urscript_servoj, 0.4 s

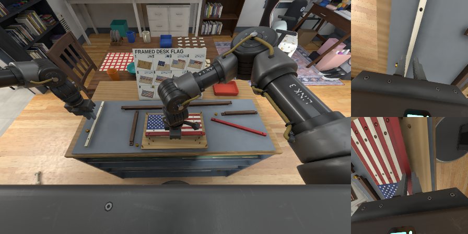R joints 93 -5 -112 111 -71 -11 113, 400 2 81, 12 0 -99, -99 -1 -12, 12. L joints 98 54 -123 92 -64 4 -51, 502 459 69, 0 0 -100, 3 -100 0, 19. Torso joints 796. Base. Head 0 56. Camera 121 1 639, 56 0 -83, 0 -100 0
servoj([1.6318, -0.0812, -1.9463, 1.9343, -1.2385, -0.1859, 1.9804]) # right
rq_move(227) # right
servoj([1.7059, 0.9422, -2.1434, 1.6086, -1.1102, 0.0619, -0.8878]) # left
rq_move(211) # left
set_torso([0.796])
set_base([0.000, 0.000, 0.0000])
set_head([0.0001, 0.9796])

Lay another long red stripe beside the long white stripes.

servoj([1.6096, -0.1043, -1.9545, 1.9319, -1.2405, -0.2058, 2.0021]) # right
rq_move(255) # right
servoj([1.7063, 0.9425, -2.1433, 1.6094, -1.1104, 0.0617, -0.8874]) # left
set_base([0.000, 0.000, 0.0001])
